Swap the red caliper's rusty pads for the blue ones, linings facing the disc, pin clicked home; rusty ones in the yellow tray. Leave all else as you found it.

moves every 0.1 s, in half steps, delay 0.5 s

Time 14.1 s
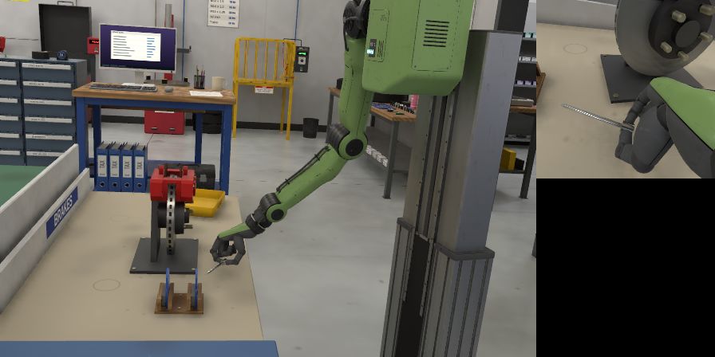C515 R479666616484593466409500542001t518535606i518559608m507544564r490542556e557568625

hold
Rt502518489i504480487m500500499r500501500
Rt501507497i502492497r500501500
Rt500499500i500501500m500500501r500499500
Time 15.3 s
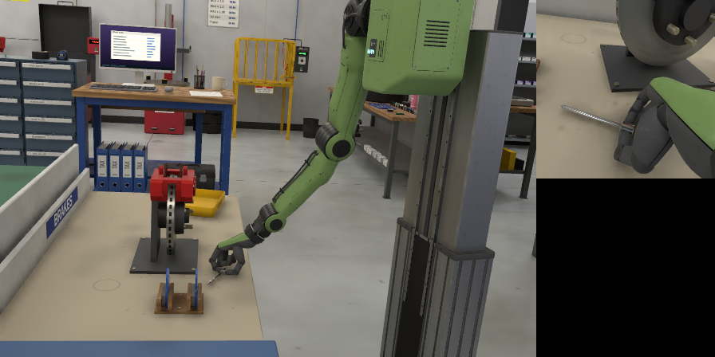C515 R478671617484593466409500542006t518532606i518561607m507545564r490542556e551568622

R502480500t499508498i501491498m500500502r500500501
R500454500t501520494i503483493m500500498r500501498
R500440502t503528489i505477487m500500497r500500497
R502438502502498502500t500497502i499505503m500500502r500500501
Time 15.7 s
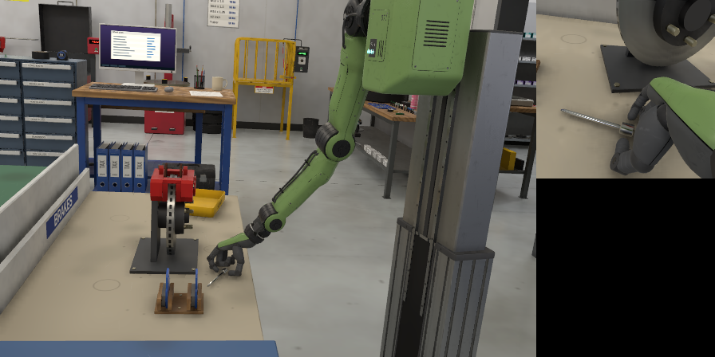C515 R478671616484593466409500542022t518521607i517573607m507544570r490540563e551568622

R498432504506492504500m499500502
R494424508514484506500
R494418514520478506500i499506502m500500501
R496412520524476507500m500500501
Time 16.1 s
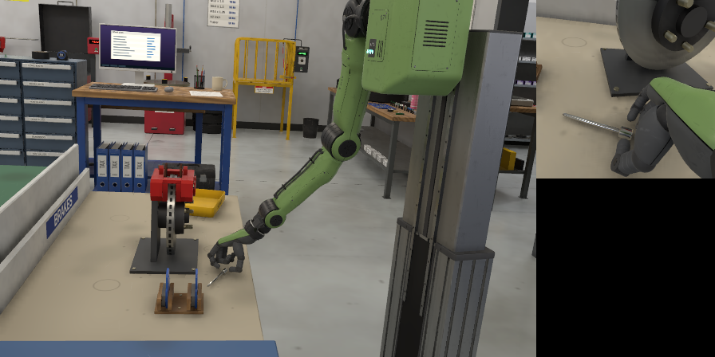C515 R478665616485593466409500542006t517532603i519561603m507544572r490541564e560567627

R497406524526476505500t500499500
R497404524526478503500
R495402522526478503500
R492400518528480501500
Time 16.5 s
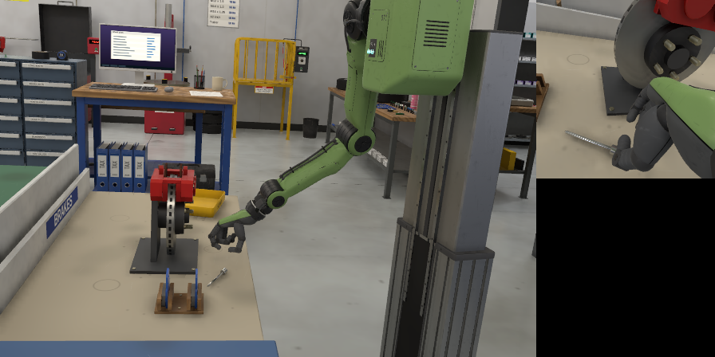C515 R478651618484594470407496536015t517526606i517568608m506544573r490540566e567565634

R488402516528482501500
R480402516530484503500
R470408515530484503500
R460412513532486505500
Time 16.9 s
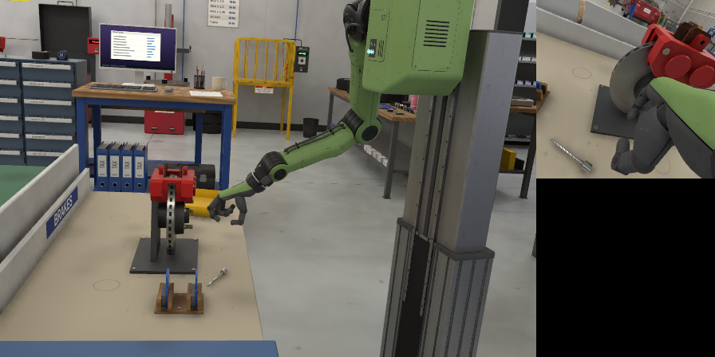C515 R477629624486598488402488516018t517524607i517570608m506543574r490540566e572555651

R448418513532486507500
R440424513532486509500
R438434511530488509500
R438442507526488509500
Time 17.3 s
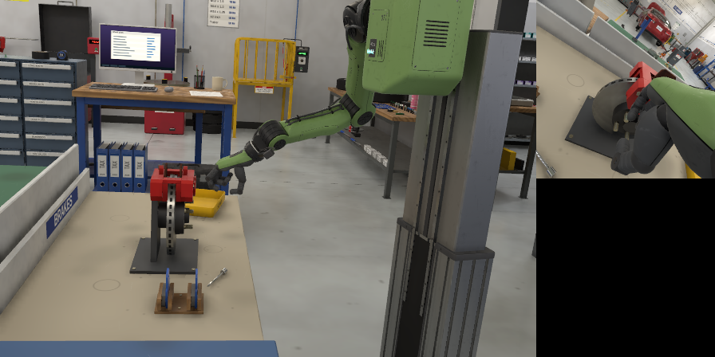C515 R473607629485599508401485499018t517524607i517570608m506544574r490540566e566546663

R446456503520490508500
R458468501514492506500
R476482501508494504500
hold
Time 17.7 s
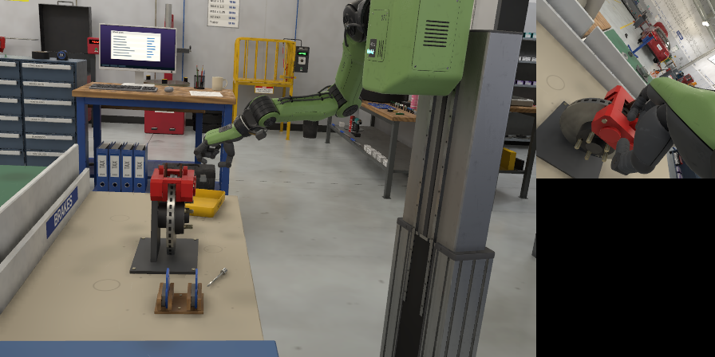C515 R462590633478593529403481485018t517524607i517570608m506544574r490540566e556544665

R500498502500500500500
hold
hold
hold
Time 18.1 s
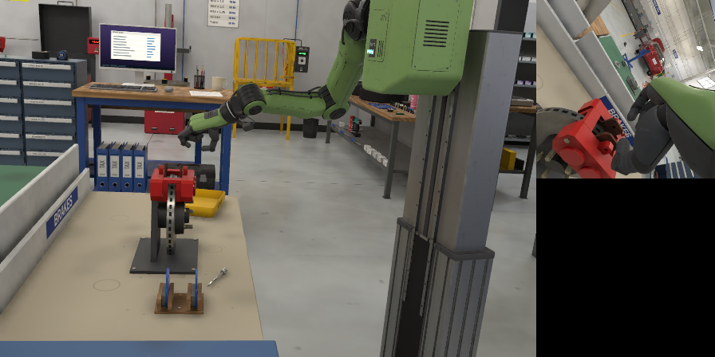C515 R451581633471587539405479475018t517524607i517570608m506544574r490540566e550546662

hold
R500500498
R498502498
hold
